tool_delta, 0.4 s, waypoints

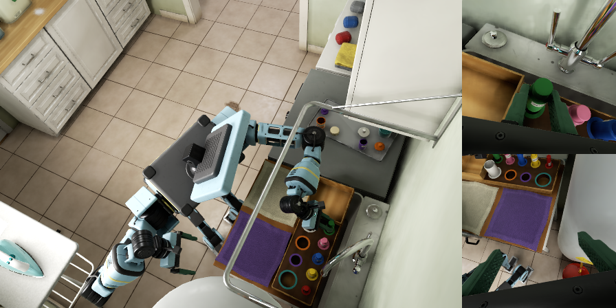R -344 1279 306, 58 82 0, 0 0 -100, 110. L 171 1478 455, 71 67 -22, -29 0 -96, 29. Base. Camera 1596, -14 87 48, 99 16 0

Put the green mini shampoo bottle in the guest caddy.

R500500500 L494499504500500500496
